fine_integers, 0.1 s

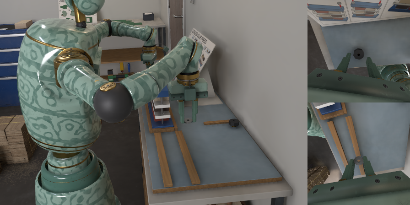R 461 -341 142, 1 0 -100, 100 -2 1, 27. L 411 342 71, 1 0 -100, -34 -94 0, 47. Base. Camera 279 -1198 572, 8 92 -39, 99 -11 -5
46127,-34102,14169,22335,21989,27,2654,41066,34184,7066,-30938,5374,-86,4702,0,0,0

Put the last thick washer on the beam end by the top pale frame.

44773,-29797,16717,22389,22043,-19,2262,41109,34109,6674,-30952,5397,-71,4702,-11,-11,-3
